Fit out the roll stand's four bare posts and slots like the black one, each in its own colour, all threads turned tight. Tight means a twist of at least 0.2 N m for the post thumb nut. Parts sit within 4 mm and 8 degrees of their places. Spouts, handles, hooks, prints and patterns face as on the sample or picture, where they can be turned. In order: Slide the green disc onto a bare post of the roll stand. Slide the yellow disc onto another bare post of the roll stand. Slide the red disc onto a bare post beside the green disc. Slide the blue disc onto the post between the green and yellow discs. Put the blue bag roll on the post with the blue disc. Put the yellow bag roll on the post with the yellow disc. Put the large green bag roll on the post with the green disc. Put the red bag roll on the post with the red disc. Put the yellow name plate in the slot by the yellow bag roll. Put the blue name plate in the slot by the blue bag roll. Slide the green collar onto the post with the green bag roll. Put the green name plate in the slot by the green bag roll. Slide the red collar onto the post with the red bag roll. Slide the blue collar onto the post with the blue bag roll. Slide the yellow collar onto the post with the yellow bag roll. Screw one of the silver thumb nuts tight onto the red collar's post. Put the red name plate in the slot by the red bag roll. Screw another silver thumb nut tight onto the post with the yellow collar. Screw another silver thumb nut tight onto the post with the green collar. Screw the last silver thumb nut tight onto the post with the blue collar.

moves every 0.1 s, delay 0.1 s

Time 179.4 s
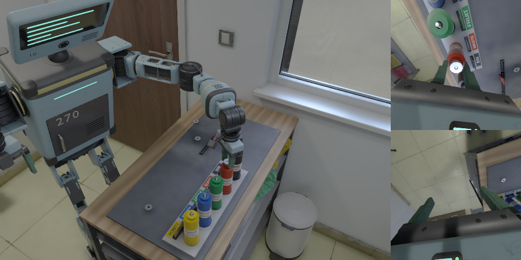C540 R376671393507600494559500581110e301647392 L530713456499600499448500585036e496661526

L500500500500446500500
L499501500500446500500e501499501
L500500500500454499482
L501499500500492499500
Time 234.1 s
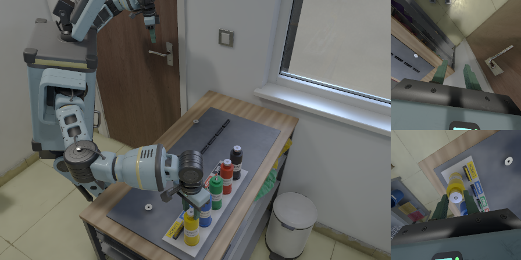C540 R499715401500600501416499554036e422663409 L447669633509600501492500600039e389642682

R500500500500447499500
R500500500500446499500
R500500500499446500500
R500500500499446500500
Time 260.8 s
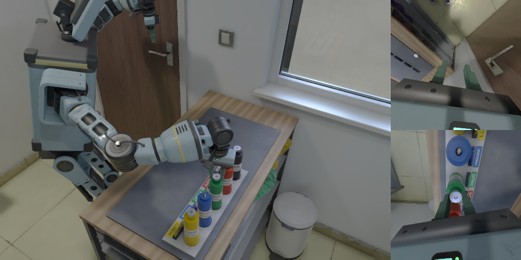C540 R521715439499600500410499543027e445670425 L447669633509600501493500600039e389642682

R500500499499547500510
R500500499499508500509
R500500500500468499500
R500500500500450500500
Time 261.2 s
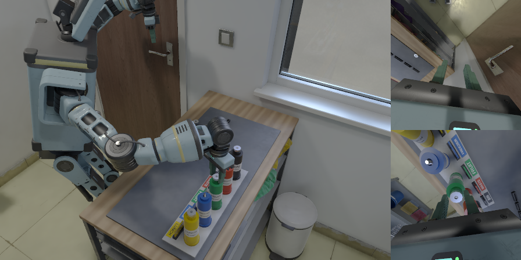C540 R521715439499600500436500577036e445671426 L447669633509600501492500600039e389642682

R500500500500446500500
R501500501500446500500
R500500500500446500500
R500500500500446500500
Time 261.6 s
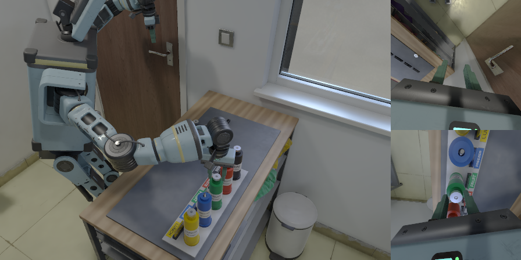C540 R521715439500600500400500499036e445670425 L447669633509600501493500600039e389642682

R500500500500446500500
R500500500500446500500
R500500500500447500500
R500500500500447500500
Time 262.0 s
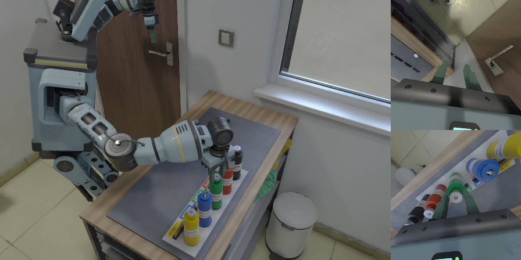C540 R521715439499600500433500426036e445670425 L447669633509600501493500600039e389642682

R500500500500446500500
R500500500500446500500
R500500500500446500500
R500500500500446500500
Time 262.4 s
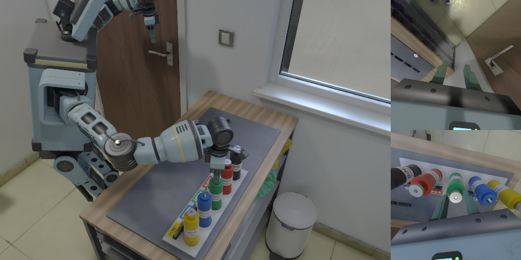C540 R521715439499600500508500400036e445669425 L447669633509600501493500600039e389642682

R500500500500447500500e499495498
R500500500500447500500
R500500500500446500500
R500499500501446500500
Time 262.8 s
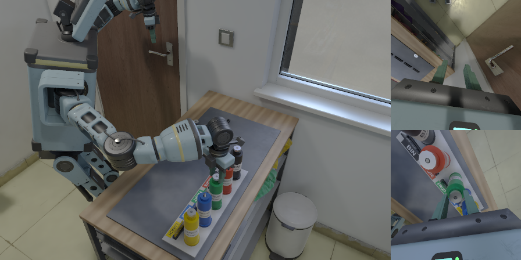C540 R521715439500600500578500437036e445668425 L447669633509600501492500600039e389643682

R500500500500446500500
R500500500500447500500
R500500500500447500500
R500500500500446500500
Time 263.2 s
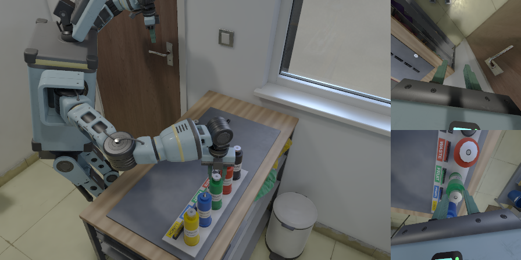C540 R521715439500600500599500514036e445668425 L447669633509600501493500600039e389643682

R500500500500446500500
R500500500500446500500
R500500500500447500500
R500500500500446500500
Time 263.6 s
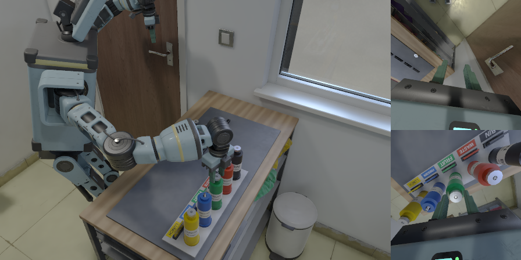C540 R521715439500600500565500576036e445668425 L447669633509600501492500600039e389643682

R500500500500450500500
R500501500500469500500
hold
hold
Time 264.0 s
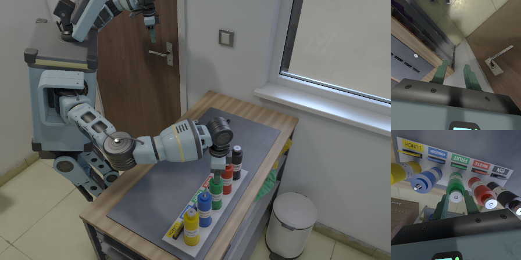C540 R521715439500600501503499600036e445668425 L447669633509600501492500600039e389643682

hold
R500500500499523500482
R500500500500546500500
R500500500500554500500e500497500
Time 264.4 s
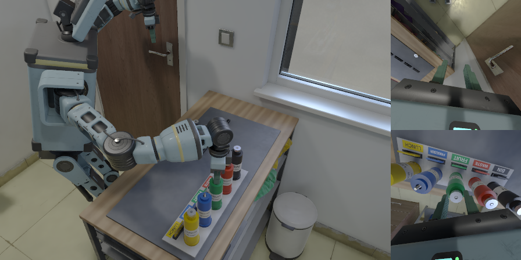C540 R521715439500600500526500596029e445668425 L447669633509600501492500600039e389643682

R500500500500554500500
R500500500500555500500
R500500500500555500500
R500500500500555500500
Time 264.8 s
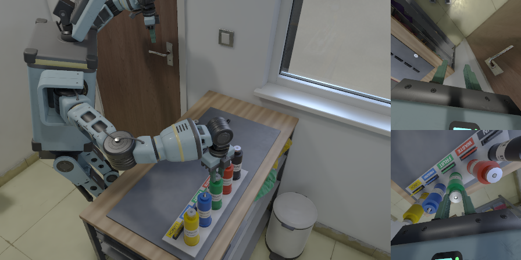C540 R521715439500600500589500546028e445668425 L447669633509600501493500600039e389642682

R500500500500554500500
R500500500500554500500
R500500500500555500500
R500500500500555500500
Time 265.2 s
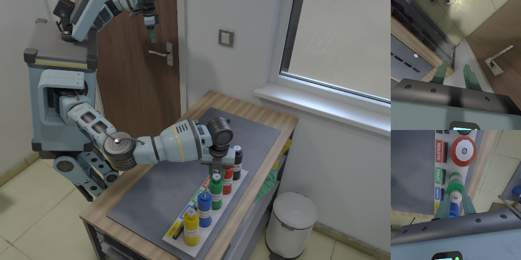C540 R521715439500600500594500465028e445668425 L447669633509600501493500600039e389642682

R501500500500554500500
R501500500500554500500
R501500500500555500500
R501500500500555499500
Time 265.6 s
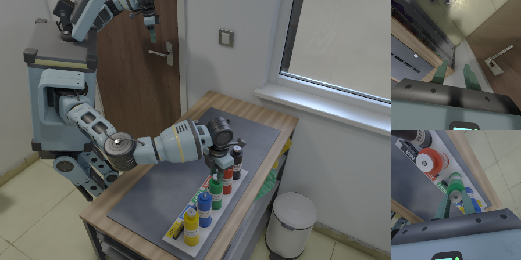C540 R521715439499600500538500408028e445669425 L447669633509600501493500600039e389642682

R501500500500555499500
R501499499500555500500e500498500
R501499499500554500500
R501499499500555499500
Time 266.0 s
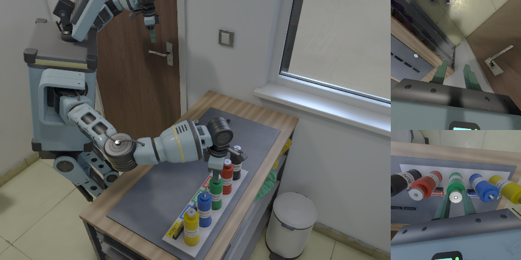C540 R521715439499600500457500410028e445669425 L447669633509600501493500600039e389642682

R501499499500554500500
R501499499500546500500
R501499499500538500500
R501499499500535500500
